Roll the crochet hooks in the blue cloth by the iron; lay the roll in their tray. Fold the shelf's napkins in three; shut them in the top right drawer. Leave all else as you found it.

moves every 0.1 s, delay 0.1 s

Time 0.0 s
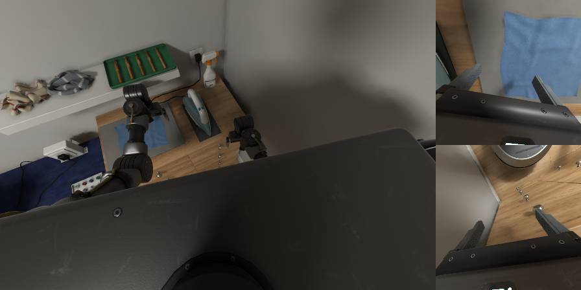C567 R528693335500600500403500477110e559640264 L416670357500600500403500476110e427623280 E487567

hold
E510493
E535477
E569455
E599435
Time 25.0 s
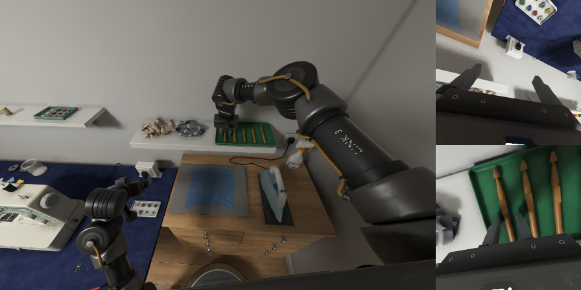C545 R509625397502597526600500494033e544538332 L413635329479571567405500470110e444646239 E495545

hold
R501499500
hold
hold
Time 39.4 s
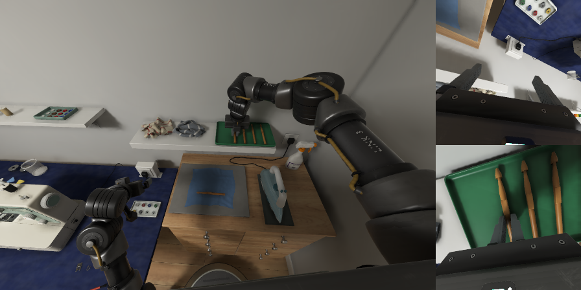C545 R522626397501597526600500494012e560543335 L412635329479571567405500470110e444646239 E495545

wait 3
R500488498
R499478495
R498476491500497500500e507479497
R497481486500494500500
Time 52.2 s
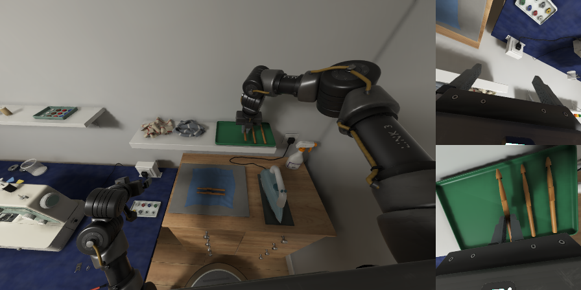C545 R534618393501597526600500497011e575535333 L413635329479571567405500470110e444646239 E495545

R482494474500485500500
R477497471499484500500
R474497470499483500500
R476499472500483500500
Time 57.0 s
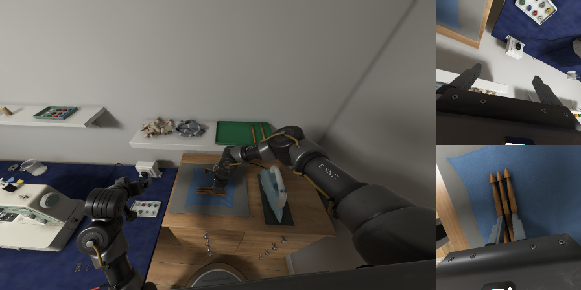C545 R493686349474597501507500600018e556579331 L412635329479571567405500470110e444646239 E495545

R500470501
R500473500
R500483500
hold
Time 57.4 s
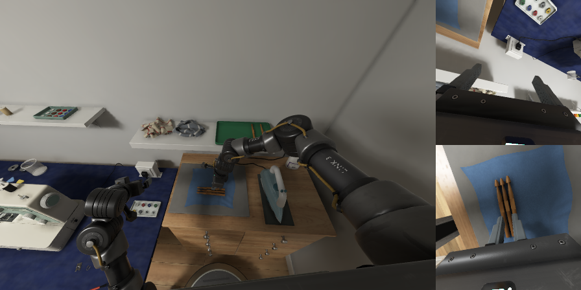C545 R493676349474597502507500600018e559571334 L412635329479571567405500470110e444646239 E495545

R500499500
hold
hold
R500490498500502500504
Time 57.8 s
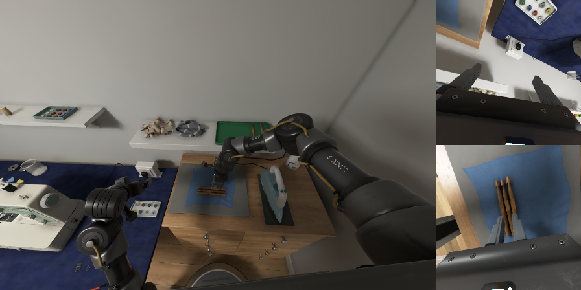C545 R493676349474597501507500600018e559571333 L412635329479571567405500470110e444646239 E495545

R501478497500504500510
R502467497500506500500
R503462496500507500505
R504459497500508500500
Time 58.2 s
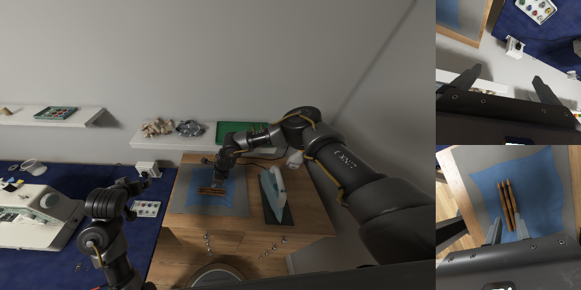C545 R494664348474596504515500599033e563563335 L412635329479571567405500470110e444646239 E495545

R506459499500510499500
R509460501500512499500
R513461503500515500500
R519462506500517500500
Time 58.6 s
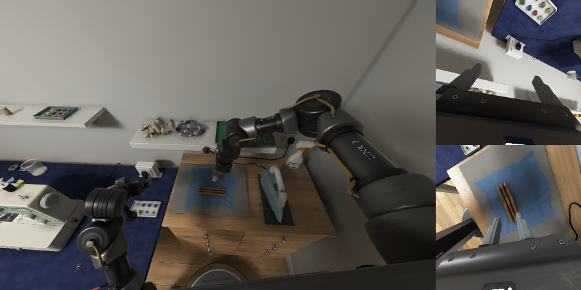C545 R498647348476597509532500595033e569552335 L413635329479571567405500470110e445646239 E495545

R524463508499517500500e522472497
R527464509499516500500e525470495
R528466510500516500500
R527471510500517500500
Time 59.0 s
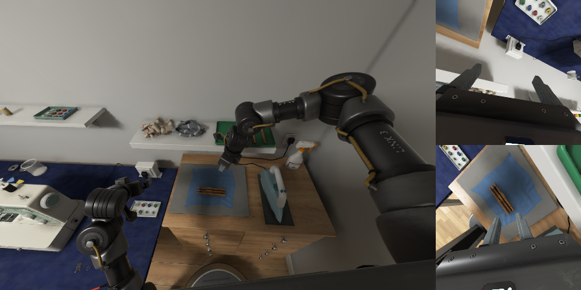C545 R508631352478597514553500585033e579540333 L412635329479571567405500470110e444646239 E495545

R526475511500517500500
R524479513500516500500
R521482514500516499500
R520484517500517499500
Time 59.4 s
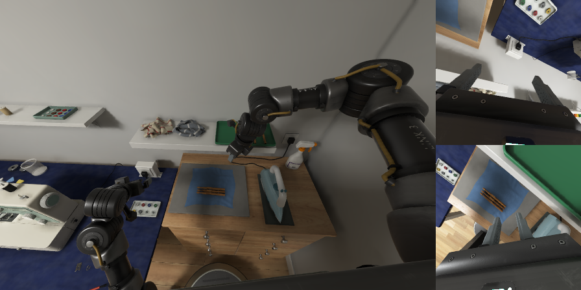C545 R518622357482596519572500569033e586534331 L412635329479571567405500470110e444646239 E495545

R519485519500517500500
R519486522500517500500
R519488522500516500500
R519489524500516500500
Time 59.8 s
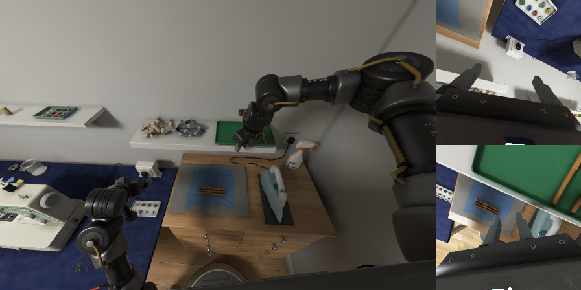C545 R526616365487597523587500550033e590531329 L412635329479571567405500470110e445646239 E495545

R519491525500517500500
R519493526500517499500
R519496527500517499500
R521499529500517500500
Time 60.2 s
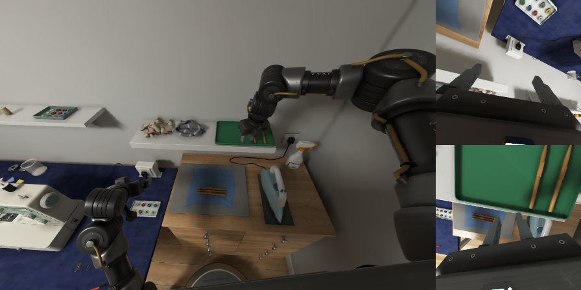C545 R533613375492597524595500530033e590530329 L412635329479571567405500470110e444646239 E495545

R523503531500516500500
R525506534500516500500
R523509532501516500500
R516513526501514500500
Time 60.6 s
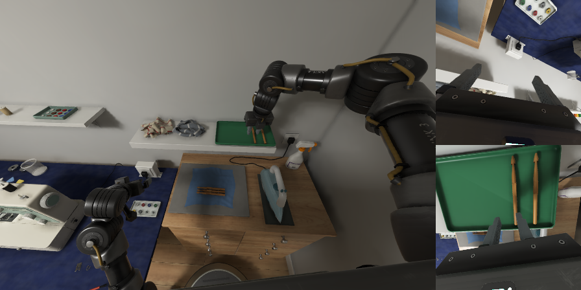C545 R543615388498597525600501507033e588532330 L412635329479571567405500470110e444646239 E495545

R509517519501511499500
R503521511500506499500
R501522505e493510503
R500515502e498506501
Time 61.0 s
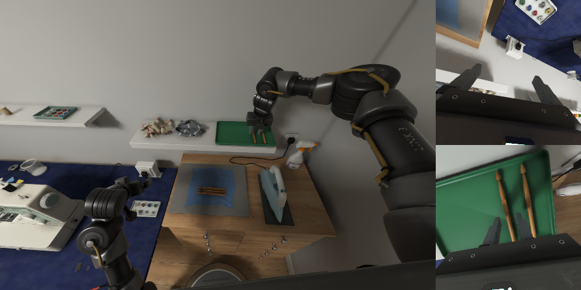C545 R547624395502597525600500493033e583539333 L413635329479571567405500470110e445646239 E495545

R500505500
hold
hold
hold
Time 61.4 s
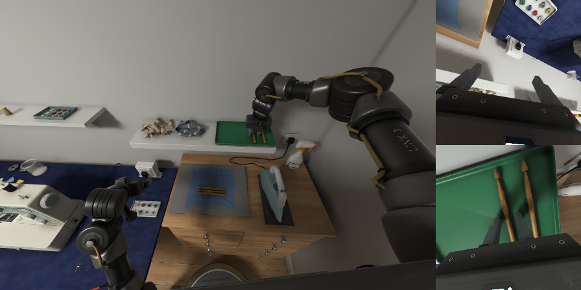C545 R547625395502597526600500493033e582540333 L412635329479571567405500470110e444646239 E495545

hold
R500500500500500500496
hold
R501500500500500500496
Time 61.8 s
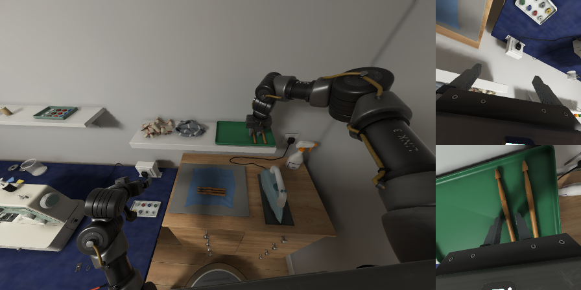C545 R547625395502597526600500493029e582540333 L412635329479571567405500470110e444646239 E495545

R500500500
R500500500500500500496
hold
R500500500500500500496
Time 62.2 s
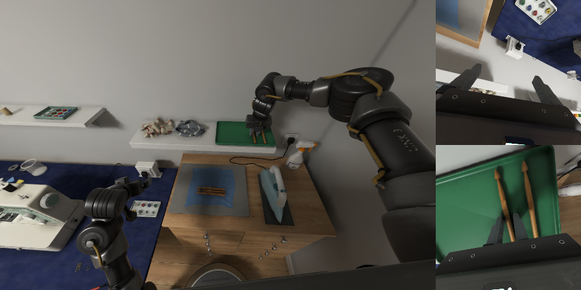C545 R547625395502597526600500493022e582540333 L412635329479571567405500470110e444646239 E495545

hold
R500500499500500500496
hold
R500499500500500500496
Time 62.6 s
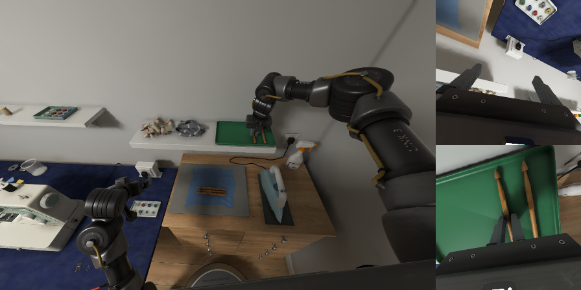C545 R547625395502597526600500493014e582540333 L412635329479571567405500470110e444646239 E495545

hold
R500500500500500500497
hold
hold
hold
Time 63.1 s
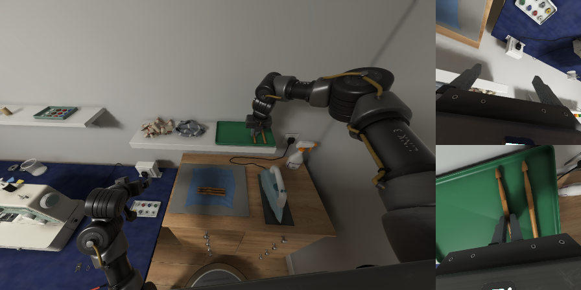C545 R547625395502597526600500493010e582540333 L412635329479571567405500470110e444646239 E495545

R500488498
R499477495
R497475490501497500500
R493482483500492500500
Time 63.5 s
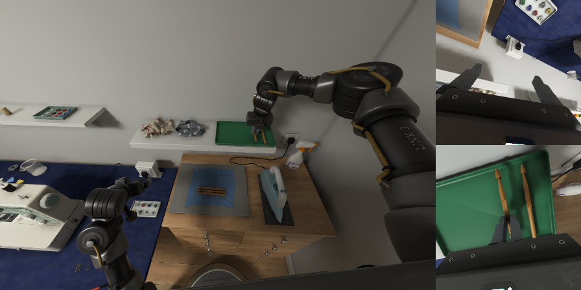C545 R546619394502597526600500494010e583537332 L412635329479571567405500470110e444646239 E495545

R484488478500488500500
R475493474500485500500
R468496471500484500500
R466498471499484500500
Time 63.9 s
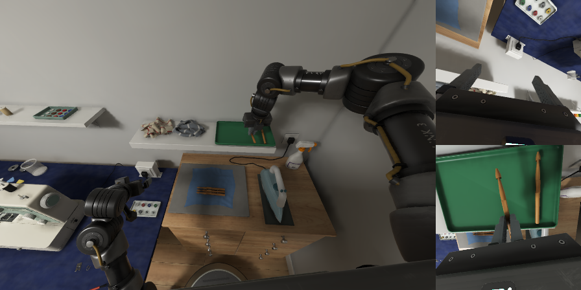C545 R537615383496596526599500515010e587532330 L412635329479571567405500470110e444646239 E495545

R469499473499483500500
R474501475500483500500
R478502477500484501500
R480504478499484501500e497497500
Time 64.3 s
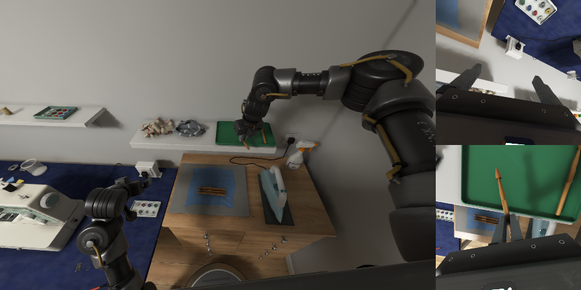C545 R525615372490596525593500538010e585531331 L413635329479571567405500470110e445646239 E495545

R481507479499483500500e495499501
R481508479500483500500
R482510480500484500500
R482511481500484500500
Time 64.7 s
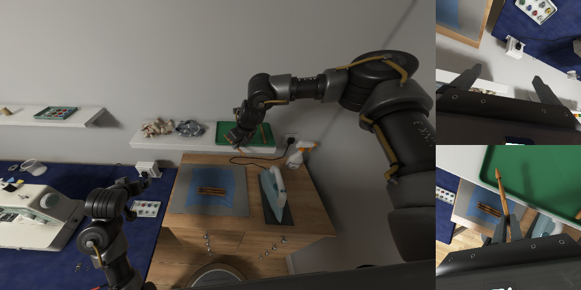C545 R518618364485597522582500557010e583531331 L412635329479571567405500470110e444646239 E495545

R483513482500483500500
R484514483500483501500
R484515485499484501500
R483516486499484500500
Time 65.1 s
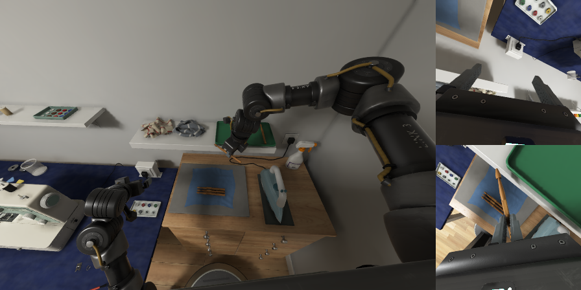C545 R510624356480597517564500577010e580536333 L412635329479571567405500470110e444646239 E495545

R482519488500484500500
R481523489500484500500
R480530489500484500500
R480536490500484500500
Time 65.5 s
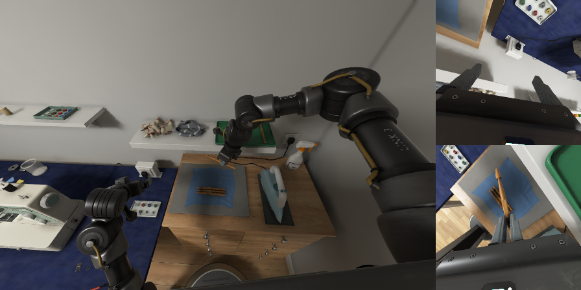C545 R503634352477597511545500590010e574543334 L412635329479571567405500470110e444646239 E495545

R481542491500484500500
R482545493500484500500e479528503
R485545494500484501500 Le500500500
R489545495501485501500
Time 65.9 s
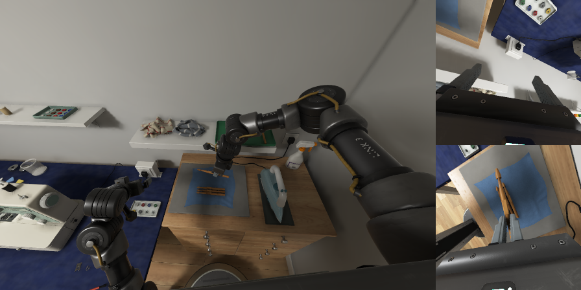C545 R495652348475597505522501598010e565554335 L412634329479571567405500470110e445646240 E495545

R494543496501489500500
R497544496500493500500
R499541498500496500500
R499539499500497500500
